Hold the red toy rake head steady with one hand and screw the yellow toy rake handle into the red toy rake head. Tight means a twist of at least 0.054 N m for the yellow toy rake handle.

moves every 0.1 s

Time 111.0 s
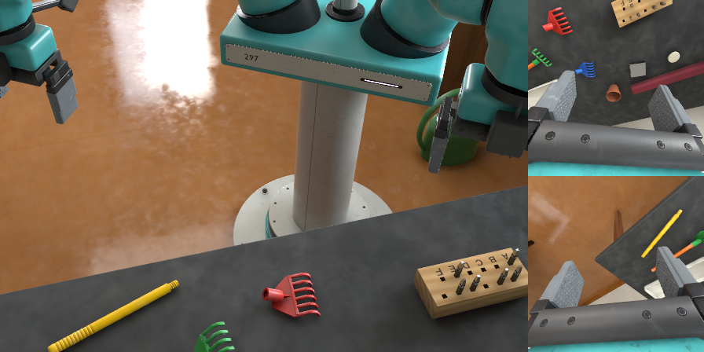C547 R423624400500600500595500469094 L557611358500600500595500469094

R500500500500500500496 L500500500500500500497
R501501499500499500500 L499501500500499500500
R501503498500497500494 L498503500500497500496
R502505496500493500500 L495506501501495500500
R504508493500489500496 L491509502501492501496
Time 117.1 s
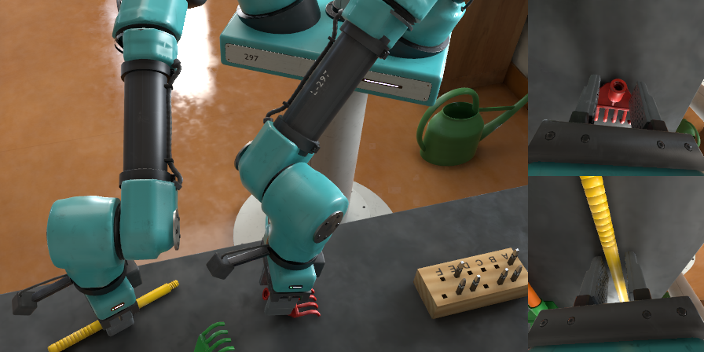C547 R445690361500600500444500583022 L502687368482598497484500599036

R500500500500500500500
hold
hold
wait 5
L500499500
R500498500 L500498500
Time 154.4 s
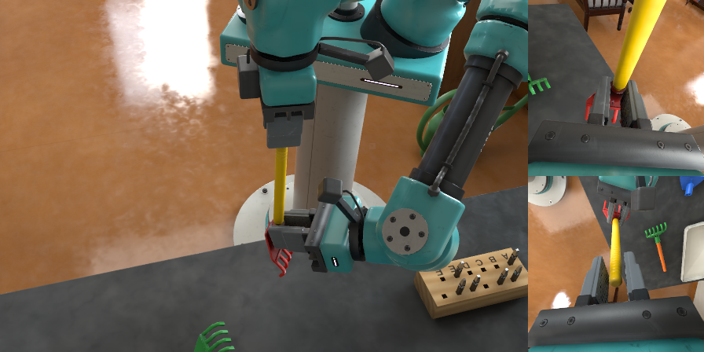C547 R503616378501600500521500402023 L502661378409530529531500595017

R500500500500448500500
R500500500500448500500
R500500500500447500500
R500500500499447500500
R500500500499447500500
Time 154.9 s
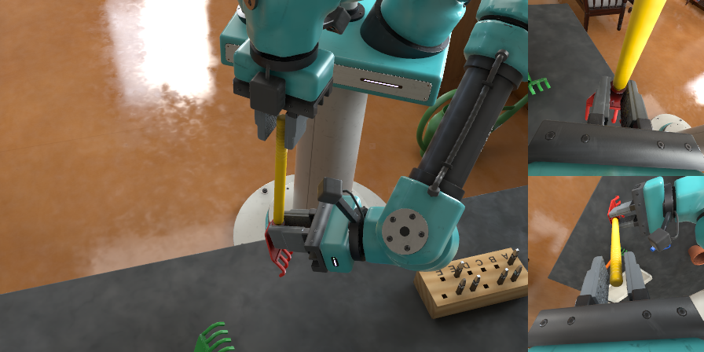C547 R503616378501600500593499464023 L502661378409530529531500595017

R500500500500447500500
R500500500500448500500
R500500500500448500500
R500500500499447500500
R501501500499447500500
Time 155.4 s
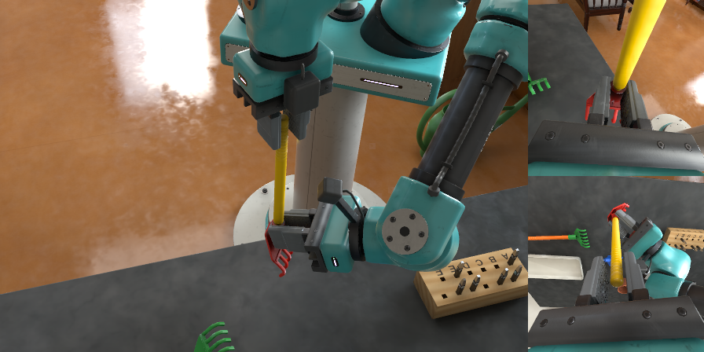C547 R503616378501600500587499549023 L502661378409530529531500595017

R500500500500447500500
R500500500500448500500
R500500500499448500500
R500499500499447500500
R500500500499447500500
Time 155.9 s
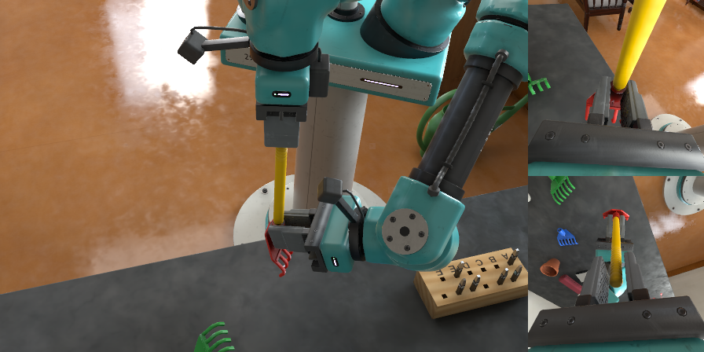C547 R503616378501600500506500600023 L502661378409530529531500595017

R500500500500447500500
R500500500500447500500
R500500500499448500500
R500500500499448500500
R500500500499447500500
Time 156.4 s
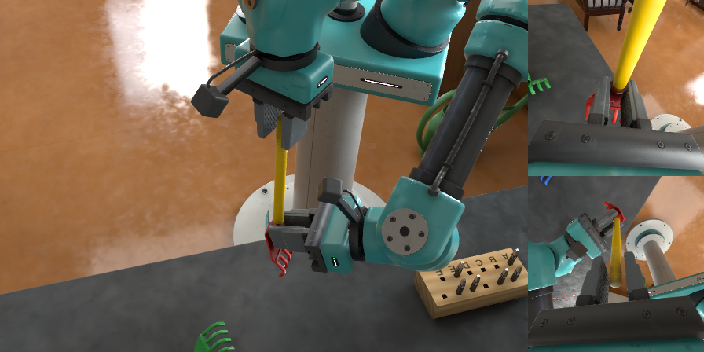C547 R503616378501600500420501560023 L502661378409530529531500595017

R500500500500451500500
R500500500500456500493
R500500500500471500500
hold
R500500500500499500493
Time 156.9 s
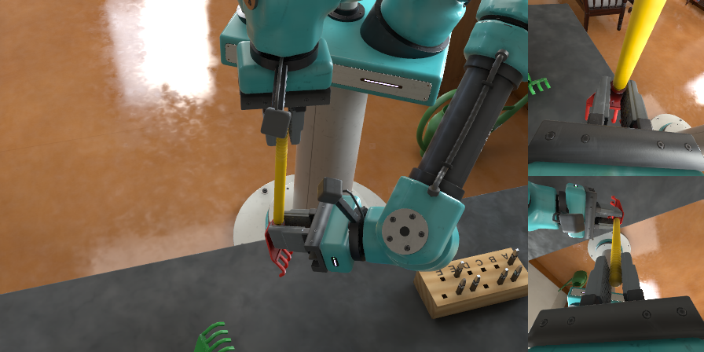C547 R503616378501600501400501491016 L502661378409530529531500595017

R500501500500502500500
R500500500500515500500
R500500500500531500500
R500500500500543500495
R500501500500550500500
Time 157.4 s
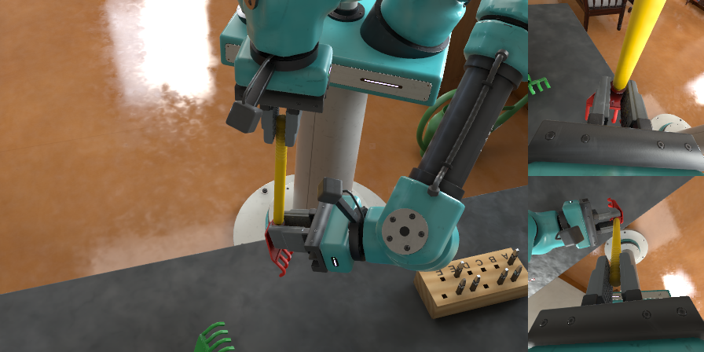C547 R503616378501600500405501531013 L502661378409530529531500595017

R500501500501553500500
R500501500501553500500
R500501500501553500500
R500500500500552500500
R500500500500552500500
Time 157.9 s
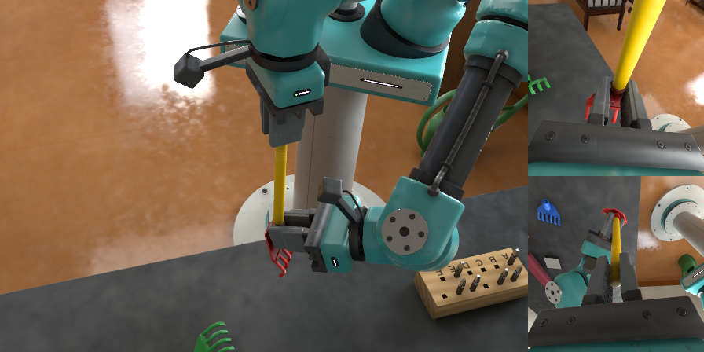C547 R503616378500600500473500596013 L502661378409530529531500595017

R500500500500553499500
R500501500501553499500
R500501500501553500500
R500501500501552500500
R500500500500552500500
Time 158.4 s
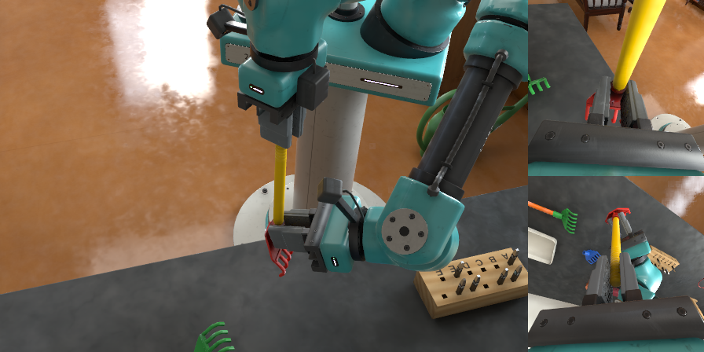C547 R503616378501600500558499581013 L502661378409530529531500595017

R500500500501553500500
R500500500501553500500
R500501500501553499500
R500501500500554499500
R500501500500553500500
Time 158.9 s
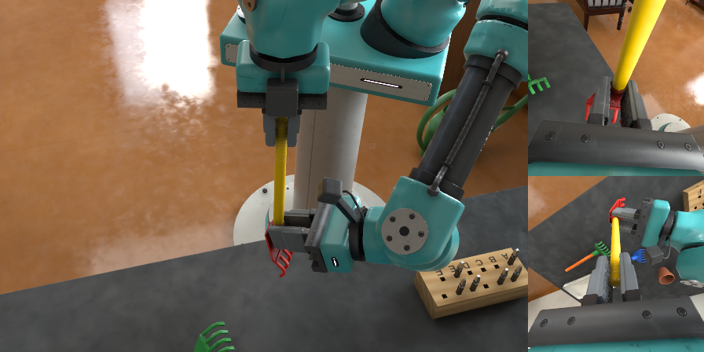C547 R503617378501600500599499486013 L502661378409530529531500595017

R501500500501552500500
R501500500501553499500
R500501500500553499500
R500501500500553500500
R500501500500552500500
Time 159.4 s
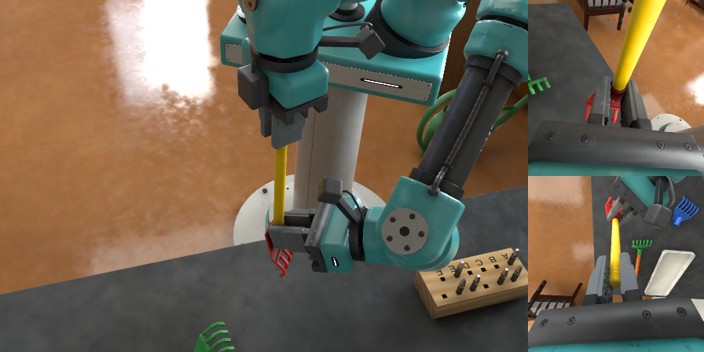C547 R503617378500600500543500410013 L502661378409530529531500595017

R500500500500553500500
R500500500500550499500
R500501500501545499500
R500501500501530500500
R500500500500512500500
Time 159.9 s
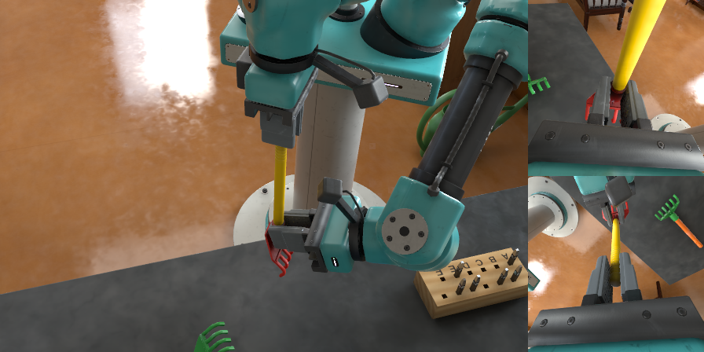C547 R503617378501600500462501407013 L502661378409530529531500595017

hold
hold
R500501500500500500510
R500501500500498500500
R500500500500484500500
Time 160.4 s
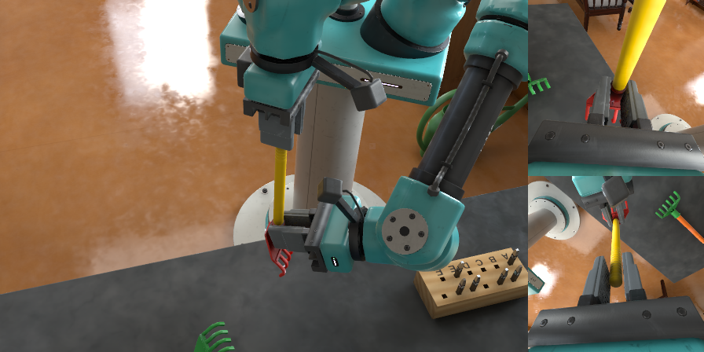C547 R503617378501600500461500408023 L502661378409530529531500595017

R500499500500468500500
R500500500500456500500
R500500500499450500500
R500500500499448500500
R500500500500447500500
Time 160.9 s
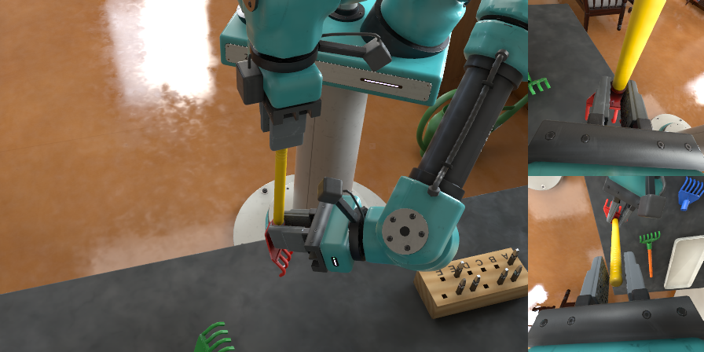C547 R503617378501600500530500405023 L502661378409530529531500595017

R500500500500448500500
R500500500500447500500
R500500500499447500500
R500500500499448500500
R500499500500447500500
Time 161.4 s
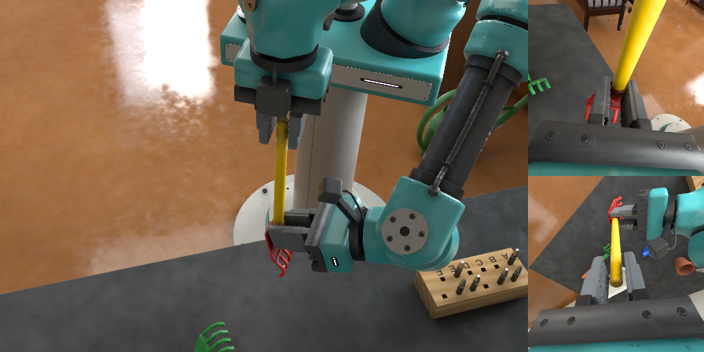C547 R503617378501600500598499482023 L502661378409530529531500595017

R500500500500447500500
R500501500500447500500
R500500500499447500500
R500500499499448500500
R500500500500448500500
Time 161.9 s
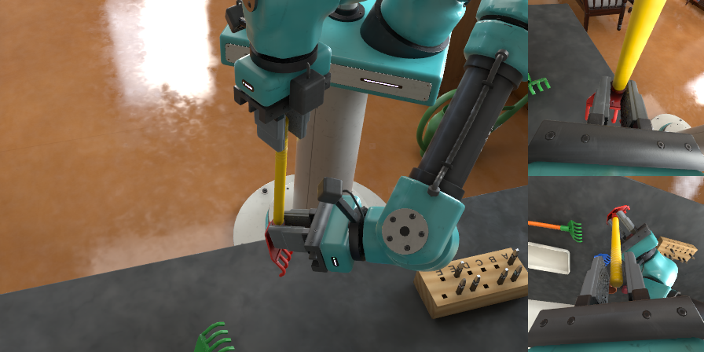C547 R503617378501600500569499572023 L502661378409530529531500595017

R500501500500447500500
R500500500499447500500
R500499500499447500500
R500500500499447500500
R500500500500448500500
